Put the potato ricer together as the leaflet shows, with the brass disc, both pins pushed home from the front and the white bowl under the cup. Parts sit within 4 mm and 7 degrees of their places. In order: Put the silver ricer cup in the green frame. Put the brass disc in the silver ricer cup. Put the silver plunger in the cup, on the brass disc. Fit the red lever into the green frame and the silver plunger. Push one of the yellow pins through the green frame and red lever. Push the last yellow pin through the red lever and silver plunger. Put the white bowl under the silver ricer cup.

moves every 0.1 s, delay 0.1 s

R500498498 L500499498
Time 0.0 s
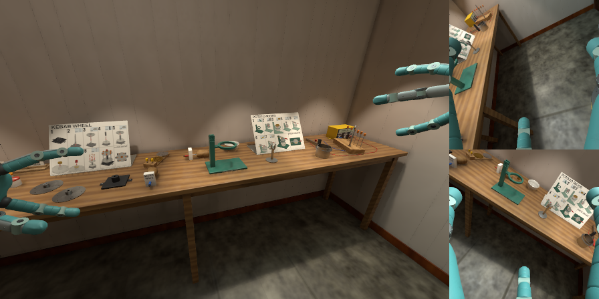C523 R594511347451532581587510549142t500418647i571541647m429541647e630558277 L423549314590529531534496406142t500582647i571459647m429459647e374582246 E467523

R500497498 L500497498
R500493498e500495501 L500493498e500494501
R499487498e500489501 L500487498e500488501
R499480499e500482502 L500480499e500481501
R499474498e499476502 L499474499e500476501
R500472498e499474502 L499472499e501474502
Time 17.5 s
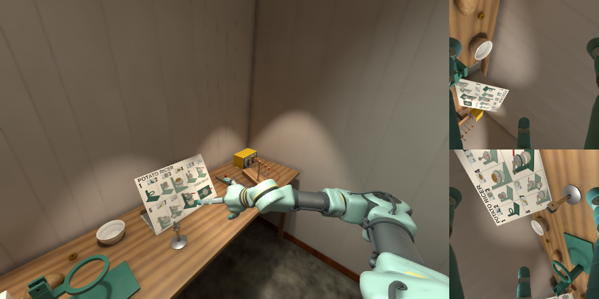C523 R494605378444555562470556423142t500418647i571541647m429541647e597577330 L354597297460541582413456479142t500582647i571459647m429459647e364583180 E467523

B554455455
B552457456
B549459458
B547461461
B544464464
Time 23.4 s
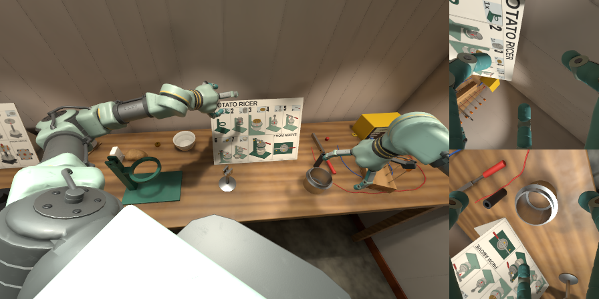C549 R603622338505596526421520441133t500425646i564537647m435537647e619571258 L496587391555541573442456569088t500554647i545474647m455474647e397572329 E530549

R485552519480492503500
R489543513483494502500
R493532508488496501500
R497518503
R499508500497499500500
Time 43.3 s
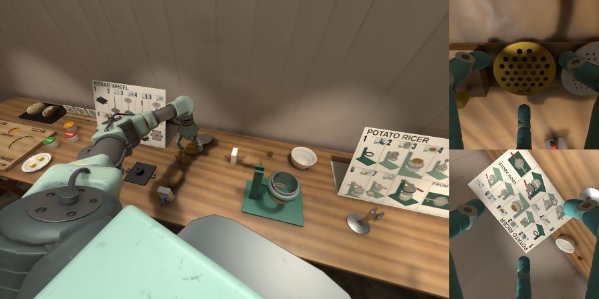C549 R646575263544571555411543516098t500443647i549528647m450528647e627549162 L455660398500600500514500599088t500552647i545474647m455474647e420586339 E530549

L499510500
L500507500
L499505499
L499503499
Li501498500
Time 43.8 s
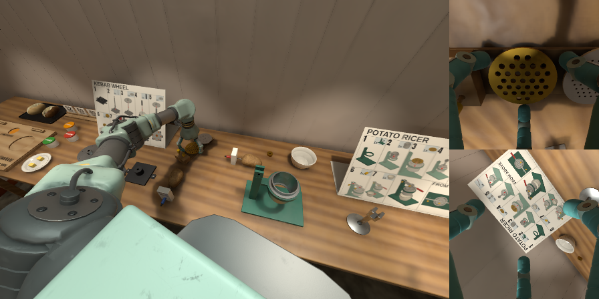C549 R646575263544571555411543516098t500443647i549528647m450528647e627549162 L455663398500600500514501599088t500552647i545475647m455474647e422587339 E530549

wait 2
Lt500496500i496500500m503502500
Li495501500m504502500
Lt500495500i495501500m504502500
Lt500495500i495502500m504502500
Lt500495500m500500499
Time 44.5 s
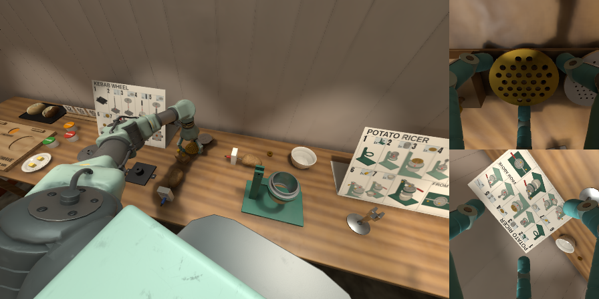C549 R646575263544571555411543516098t500443647i549528647m450528647e627549162 L455664398500600499514501599081t500548647i541477647m457476647e422587339 E530549

Lt500498499i497501499m503501499
Lt500495499i493504499m508504499
Lt500492499i488507498m513507499
L500498499t500491499i488507498
L501494499500500500500
L503488499500500501500i488506498
L509476501500499503500
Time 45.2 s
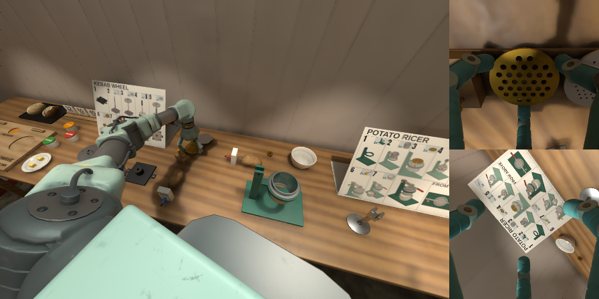C549 R646575263544571555411543516098t500443647i549528647m450528647e627549162 L455664398500600499514501599077t500546647i540478647m459476647e422587338 E530549

L518465501500498506500m511507498
L529454502499497509500
L539447502499496512500
L546444501499494515500
L550444498499493518500
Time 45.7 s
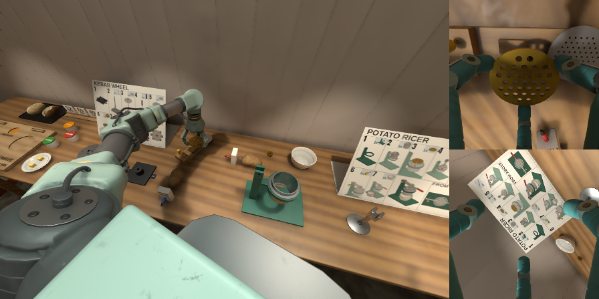C549 R646575263544571555411543516098t500443647i549528647m450528647e627549162 L463650399491600499511502599077t500546647i540477647m459477647e428582343 E530549

L553446494500492520500
L555449491500491520500
L557453486501490519500
L559456482502490518500
L559461477503490515500
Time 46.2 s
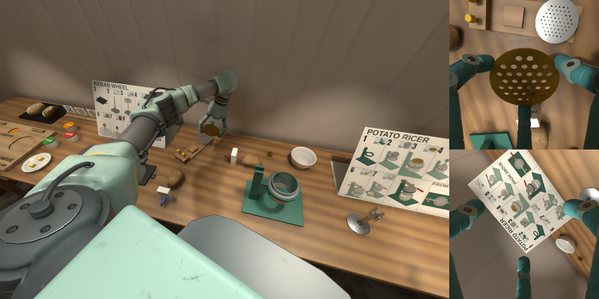C549 R646575263544571555411543516098t500443647i549528647m450528647e626549162 L486628396464593495497504600077t500546647i539477647m459477647e459568350 E530549

L560465472504490512500
L559470467504490509500m512505498
L558474463504490507500
L557479459505490504500
L555484455505491501500
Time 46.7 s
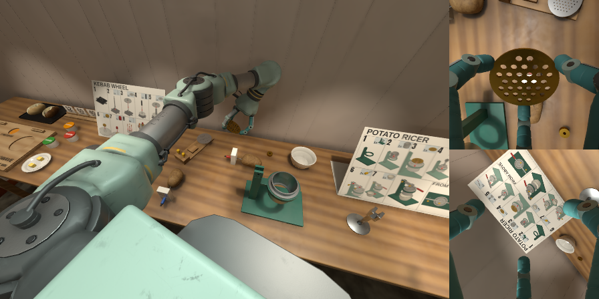C549 R645575263544571555411543516098t500443647i549528647m450528647e626549162 L508616386452587494485499599077t500546647i540477647m459476647e479559347 E530549

L552489451505491498500
L550493448505491495500
L546497445506490492500
L543501442506490489500
L538505439505490486500
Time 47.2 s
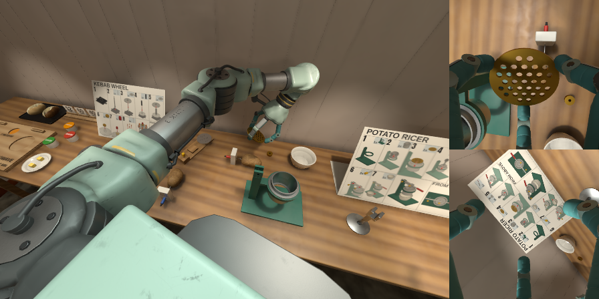C549 R645575263544571555411543516098t500443647i549528647m450528647e626549162 L530612367455589495472492596077t500546647i540477647m459476647e491552343 E530549

L534508437505490484500
L528511436505490482500
L522513436505490480500
L516514439504491478500i489507498m511507498
L511514443503492478500
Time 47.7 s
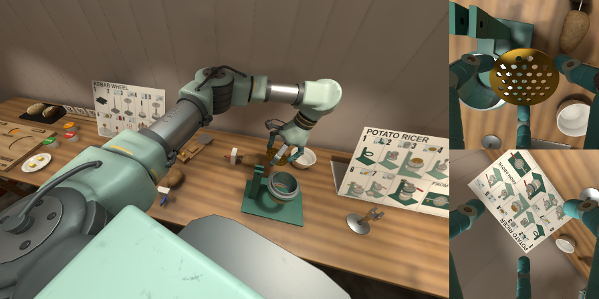C549 R645575263544571555411543516098t500443647i549528647m450528647e626549162 L546617340478598498456492589077t500546647i540477647m459476647e487555345 E530549

L506511454502493482500
L503508466501495487500
L501504480500497492500
hold
hold
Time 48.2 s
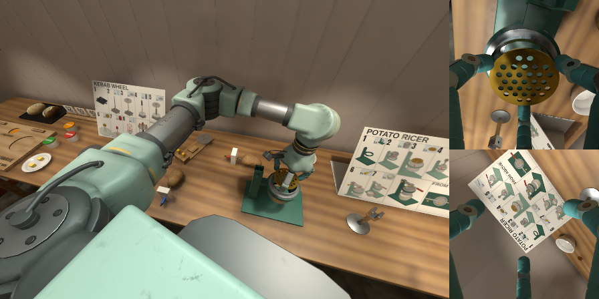C549 R645575263544571555411543516098t500443647i549528647m450528647e626549162 L549621325499600500448499585077t500546647i540478647m459476647e483560346 E530549

hold
hold
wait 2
L497499501
hold
hold
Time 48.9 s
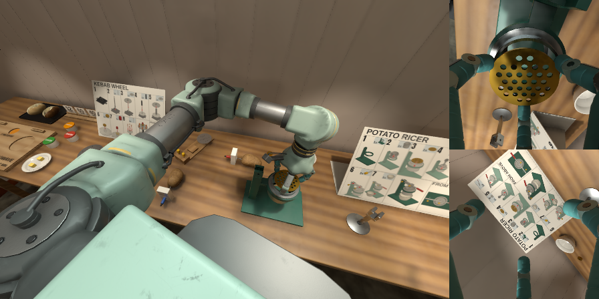C549 R645575263544571555411543516098t500443647i549528647m450528647e626549162 L549622324500600500448500585077t500546647i540478647m459476647e482560347 E530549

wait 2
L498499499
L498500500e501506499
L498501500
L498502501
L498503501
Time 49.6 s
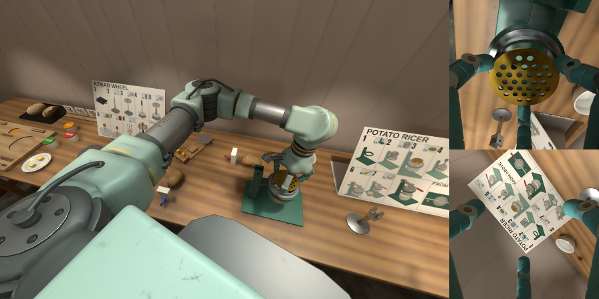C549 R645575263544571555411543516098t500443647i549528647m450528647e626549162 L549622325500600500448500585077t500546647i540478647m459476647e482561347 E530549

L498503500
L498503500
hold
hold
hold
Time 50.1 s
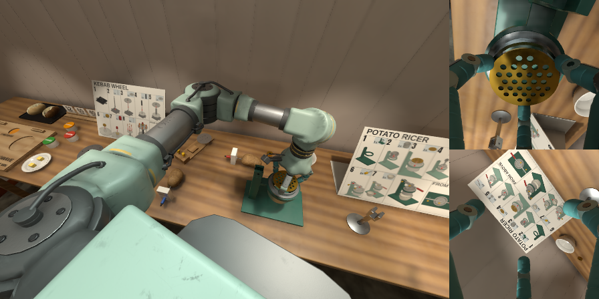C549 R645575263544571555411543516098t500443647i549528647m450528647e626549162 L549624325500600500448500585077t500546647i540478647m459476647e482563346 E530549

L499499499
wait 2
Li488506498
R498499501t500501500 Lt500493499i491504499m508505499
R495500506t500506500i493496500m507496500 Lt500498500i497502500m503502500
R491502513499501500500t500502500i498499500m502499500 L498498500t500501500i501500500m499500500
R486508524496504499500t500507500i491495500m509495500 L498494500501500500500t500502500i502499500m498499500
R482514533493508499500t500499500i502501500m498501500 L496487501501499499500t500503500i503498500m498498500
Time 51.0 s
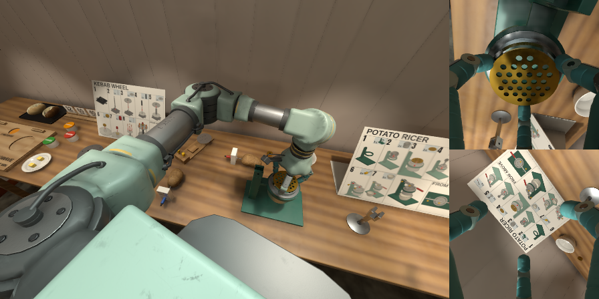C549 R645575265544571555411543517091t500446647i546526647m454526647e627549165 L549624325500600500448500585079t500547647i541477647m458476647e482563347 E530549

R479522538490512500500t500498500 L492474503503498497500t500504500i504498500m497498500
R479528538488516500500m496503500 L486462506505496495500t500506500i505497500m496497500
R481531535488518501500 L478451509508494492500i504497500
R482532532489520502500 L471444512510492490500
R483534529491521504500 L465444518511492489500e454464510
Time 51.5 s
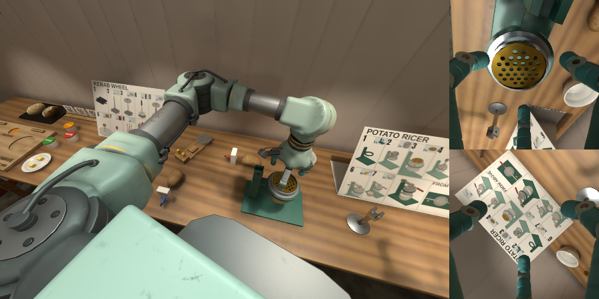C549 R638585278551577537414545525093t500446647i547527647m453527647e636549193 L546614327504600505445498583090t500554647i546474647m454473647e477554348 E530549

R484536528492521505500 L461448523511492488500
R485537527493521507500 L457457531511492488500
R487537526495521509500 L454465537511492488500
R487537525497520512500 L452475542511492488500
R488537523498520513500 L450484545512493488500
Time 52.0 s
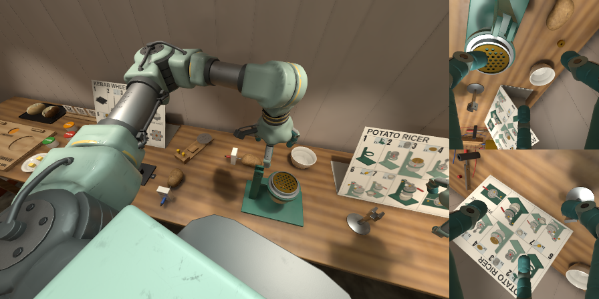C549 R632600289552585512421542544094t500445647i547527647m453528647e637550221 L531594337519596522435496576092t500554647i547473647m453473647e455542351 E530549

R489536521500519514500 L450494548512493488500
R490534519501518515500 L451501550512494487500
R491532518502517516500 L454507552512494487500
R492531517502516517500 L456511553512494487500
R493530516503515518500 L458514554513495487500
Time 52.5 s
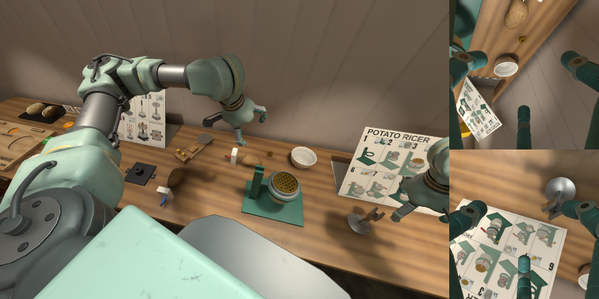C549 R628617298533594499429526565094t500445647i547527647m453528647e634557233 L511592359534585540427497568092t500554647i547473647m453473647e420553345 E530549

R494530515503514519500 L461516555513495487500
R494528514504513519500 L466515556512496487500
R495525512504512518500 L471513554511496488500
R496520509503509515500 L479509545509497490500
R497515507503506511500 L486506534507498492500
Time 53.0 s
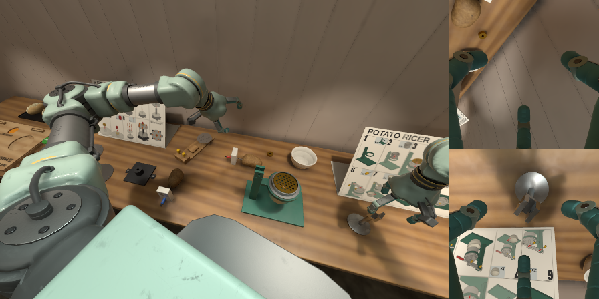C549 R625628304510599498438508578094t500445647i547527647m453528647e632564235 L498597380544572554423500564092t500554647i547473647m453473647e403561336 E530549

L492502520
R499503501501502503500
hold
hold
hold
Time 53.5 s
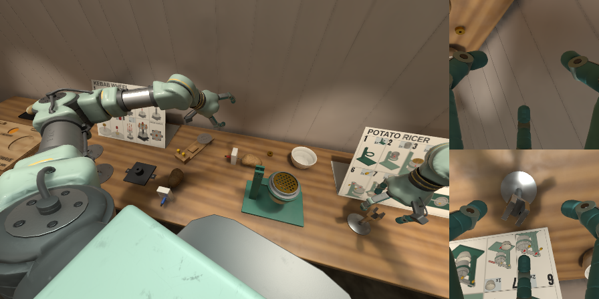C549 R624632306500600500442500582094t500445647i547527647m453528647e632567236 L495599390548565559422501562092t500554647i547473647m453473647e399563333 E530549

hold
hold
L501498498
R501499499 L503498497
hold
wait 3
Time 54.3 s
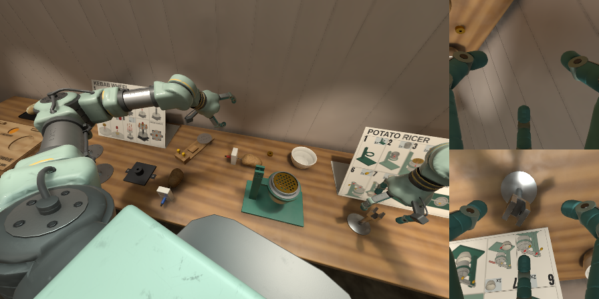C549 R624632306500600500442500582094t500445647i547527647m453528647e632567236 L495599389548565559422501562092t500554647i547473647m453473647e400563334 E530549

R499502498t500505500i496498500m504498500
R499506498
R499513498t500505500i496498500m504498500
R500518499t500505500i496498500m504497500
R500520499t500505500i496498500m504497500
R500519499t500505500i496497500m504497500
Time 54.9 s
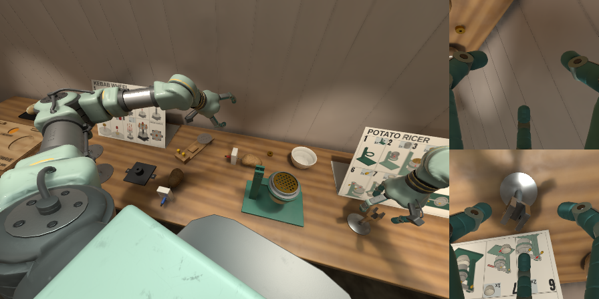C549 R624636306500600500442500582083t500452647i543525647m457525647e631569236 L495599389548565559422501562092t500554647i547473647m453473647e400563334 E530549

R500514499t500505500i496497500m504498500
R500509498t500505500i496497500m504498500
Rt500505500i495498500m505498500
R499501499t500505500i495498500m505497500
Rt500505500i495498500m505497500
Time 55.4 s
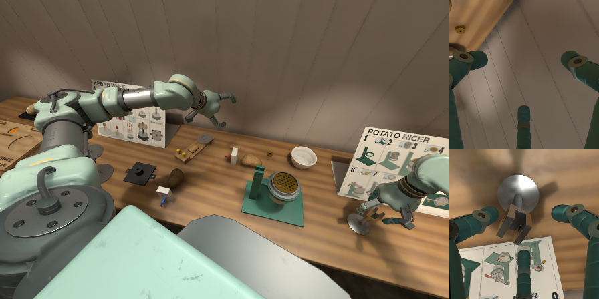C549 R624642306500600500442500582068t500460647i537521647m463522647e630573236 L495599389548565559422501562092t500554647i547473647m453473647e400563334 E530549

Rt500505500i495497500m505497500
Rt500505500i495497500m505497500
Rt500505500i495497500m505497500
Rt500500499i495497500m505497500
Rt500499500i495497500m505497500
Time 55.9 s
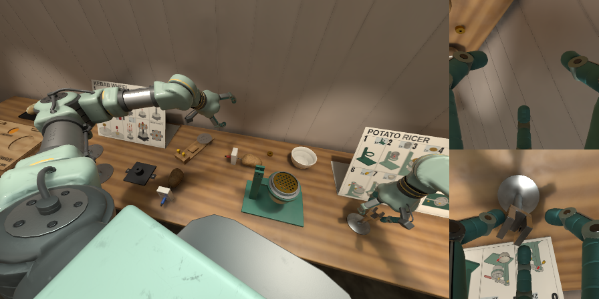C549 R624642306500600500442500582052t500467647i530518647m470517647e630573236 L495599389548565559422501562092t500554647i547473647m453473647e400563334 E530549

Ri495497500m505497500
Ri495497500m505497500
Ri495497500m505497500
Ri495497500m505497500
Ri495497500m505497500
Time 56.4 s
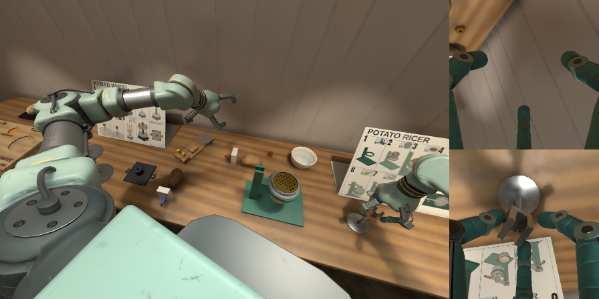C549 R624642306500600500442500582042t500466647i522513647m478513647e630573236 L495599389548565559422501562092t500554647i547473647m453473647e400563334 E530549

Ri495497500m505497500
Ri495497500m505497500
Ri495497500m505497500
Ri495496499m501499499
Rt500504499i495497498m505497498
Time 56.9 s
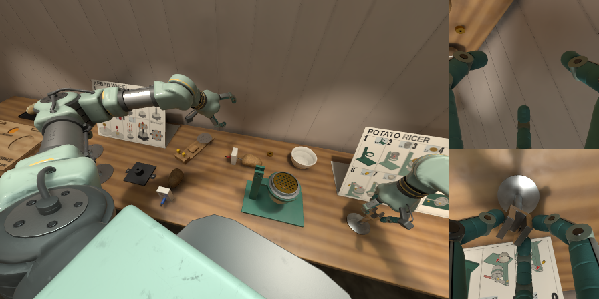C549 R624642306500600500442500582031t500465647i515509647m485509647e630573236 L495599389548565559422501562092t500554647i547473647m453473647e400563334 E530549

Rt500511496i489493493m512493493
Rt500518494i483489489m518489489
Rt500518494i484488489m516489489
Rt500513496i497492497m504493497
Ri499492498m502492498
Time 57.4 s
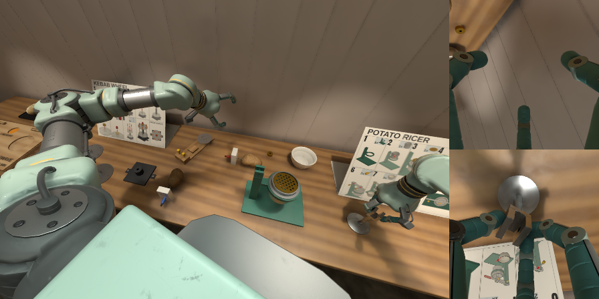C549 R624642306500600500442500582019t500468646i506507643m494507643e630573236 L495599389548565559422501562092t500554647i547473647m453473647e400563334 E530549

Rm501492498
Ri499491497m502491497
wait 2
Rt500515495i500491498m501491497
hold
Rm500490497
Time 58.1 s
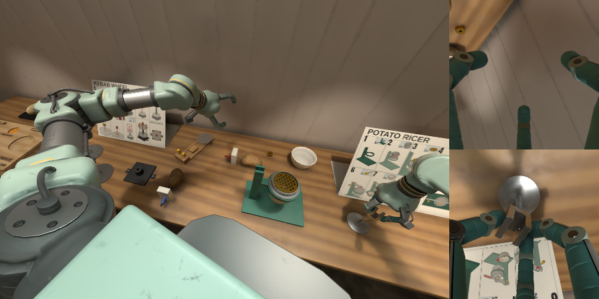C549 R624642306500600500442500582019t500467646i508507644m493507643e630573236 L495599389548565559422501562092t500554647i547473647m453473647e400563334 E530549

hold
R500498498i501491498m499490498
R500495498501500500500t500516494i499489497m501489496
R499488499t500514495i502490498m499490498
R494475501503502500500t500513496
R489460502504504501500t500516495i500490498m500489497
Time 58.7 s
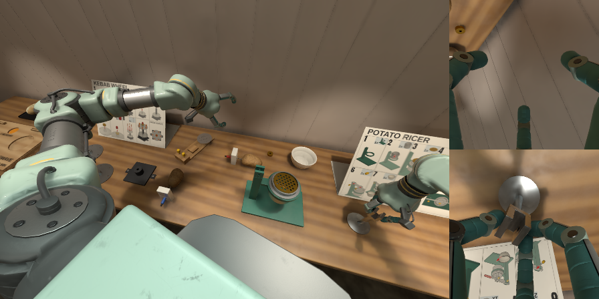C549 R624640306500600500442500582020t500467646i508506644m493506643e631571235 L495599389548565559422501562092t500554647i547473647m453473647e399563334 E530549

R482446503506507501500t500519494i499489497m502488496
R477437505507509501500t500520492i497488495m504487494
R471433506508512502500t500519493m503487495
R467434507509515502500i498488496
R462436509509518503500i499488496
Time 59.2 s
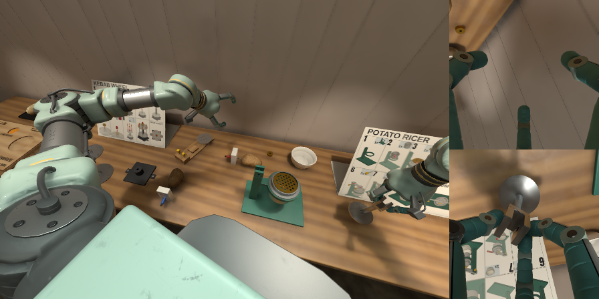C549 R616619308499600509452491587019t500466646i507506644m493505643e633559234 L495599389548565559422501562092t500554647i547473647m453473647e400563334 E530549

R458440510509520504500
R453444512507521504500
R448449513505522504500
R443456515502522504500
R439463517499522504500
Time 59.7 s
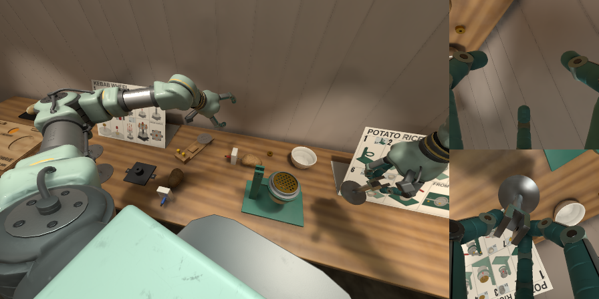C549 R600598313499598520476481595019t500466646i507505644m493505643e632547239 L495599389548565559422501562092t500554647i547473647m453473647e400563334 E530549

R435473518495522504500
R433482519492521504500
R432493520490521503500t500520492m502487495
R434502520488519502500
R437512518489517501500
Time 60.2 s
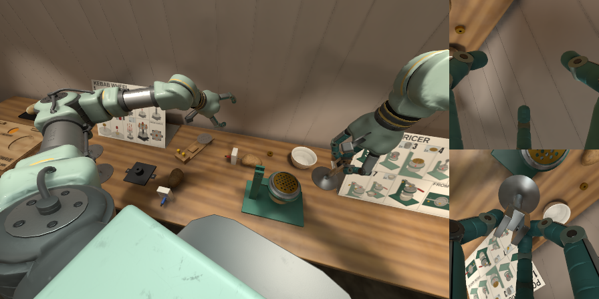C549 R574588321499599513506487599019t500466646i507505644m493505643e619531258 L495599389548565559422501562092t500554647i547473647m453473647e400563334 E530549

R443519516490513500500
R456520511494509500500e462508537
R469517507496505500500e474514526
R483511503e485511515
hold
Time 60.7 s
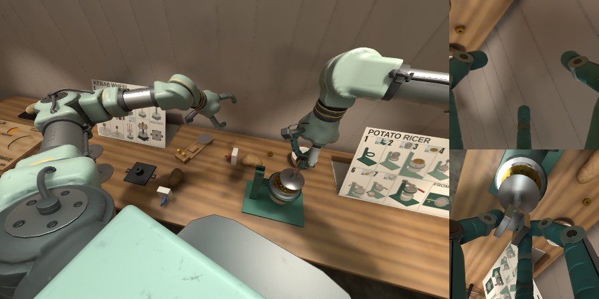C549 R553595327500600500524500597019t500466646i507505644m493505643e602529275 L496599389548565559422501562092t500554647i547473647m453473647e400563333 E530549

hold
hold
hold
hold
hold
R500499499500499500500
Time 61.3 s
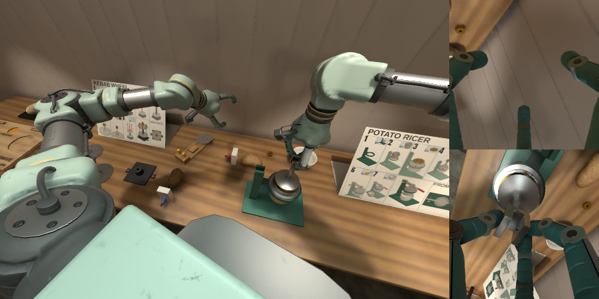C549 R551596327500600500524500597019t500466646i507505644m493505643e600530277 L496599389548565559422501562092t500554647i547473647m453473647e400563333 E530549

R500501499499499500500
R500503499498498501500
R500505499
R500508499
R500510499
R500513499
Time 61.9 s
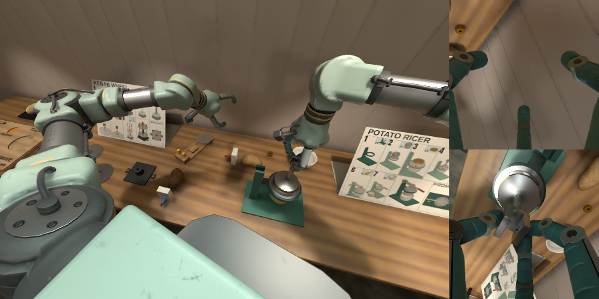C549 R551598328499600498523502597019t500466646i507505644m493505643e600532278 L496599389548565559422501562092t500554647i547473647m453473647e400563333 E530549

R500517498
R499524497
R498531496i501487497
R499532497
R500533497
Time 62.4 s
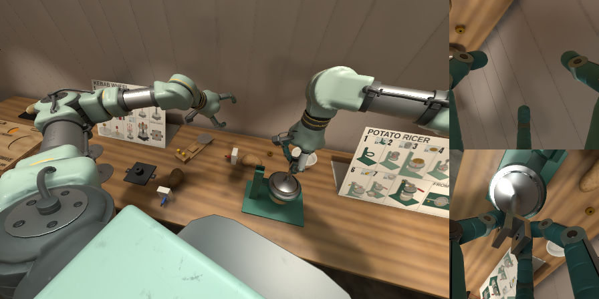C549 R551605328499600498522502597018t500467645i507505643m493505643e600538279 L496599389548565559422501562092t500554647i547473647m453473647e400563334 E530549

R501528498t500512497i486496492m513495492
R501524497t500508499i484503493m516495491
R501522497i486503495m515493491
R501514498t500506499i489500495m512492493
R501509498i489499495m513492492
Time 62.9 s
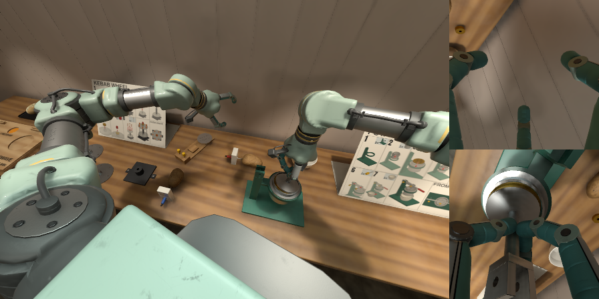C549 R550615328499600498523503597003t500483642i504496639m496503642e600544280 L496599389548565559422501562092t500554647i547473647m453473647e400563333 E530549

Rt500505499i488499495m513492492
Rt500506498i488500495m513491491
Ri488500495m513491491
Rt500507497i488500494
Rm513490490
R502500498500500499500i488500494
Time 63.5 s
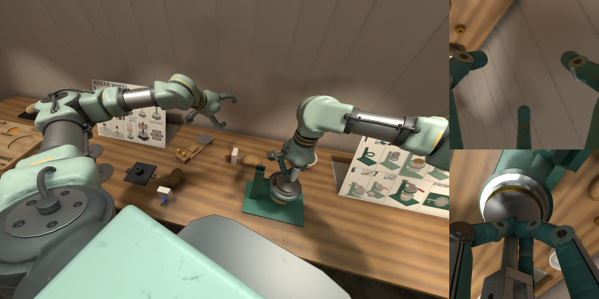C549 R550618328499600497522503597003t500483643i502494640m499504643e600546280 L496599389548565559422501562092t500554647i547473647m453473647e400563333 E530549

hold
hold
Rt500508497
Rt500515493i481496486m520485482
R502501498501499500500t500518491i477494482m523483478
R501502497501498500500t500518490m523482478
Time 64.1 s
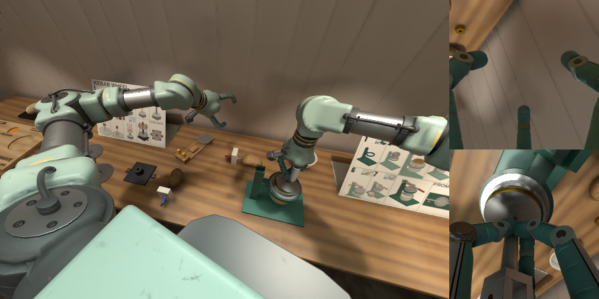C549 R550618328499600497522503597003t500484643i501494640m502505642e600546280 L496599389548565559422501562092t500554647i547473647m453473647e400563333 E530549

R500504497501497500500t500518490i477494482
R500505496501497499500
R499505495500496499500t500518490m520480478
R499504495
R500503495500497500500
